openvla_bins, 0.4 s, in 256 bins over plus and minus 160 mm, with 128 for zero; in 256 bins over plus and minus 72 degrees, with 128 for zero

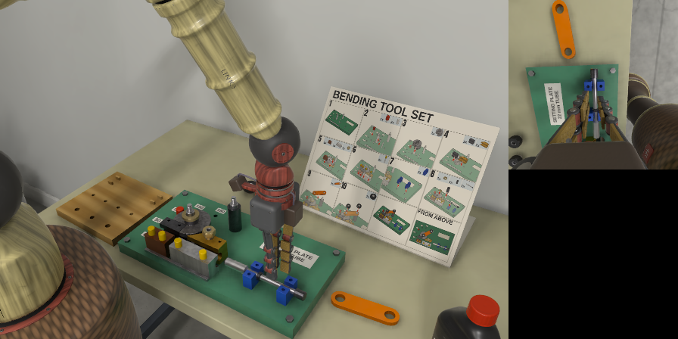R 42 185 913, 3 83 56, -54 49 -69, 18. Base. Camera 754, -3 -83 -55

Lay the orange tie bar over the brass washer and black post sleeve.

195 130 117 128 123 125 94 128 128 128
